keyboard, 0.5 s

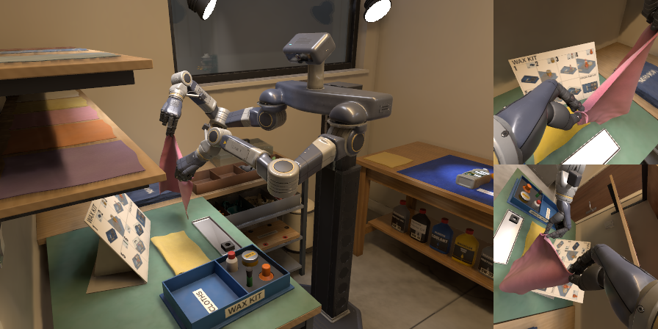R -324 369 1371, -35 94 -8, 12 -4 -99, 0, tips 15 41 125, 24 51 126, 7 49 126, -10 43 56, -22 42 51. L -243 508 1230, -14 87 47, 96 -1 29, 0, tips 11 -38 124, 25 -47 125, 6 -57 124, -10 -43 56, -22 -42 51. Base. Camera 1576, -1 35 94, 100 3 0

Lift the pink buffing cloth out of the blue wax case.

R> r6 w4 q8 j6 L> a12 f18 w21 i3 e1 j1
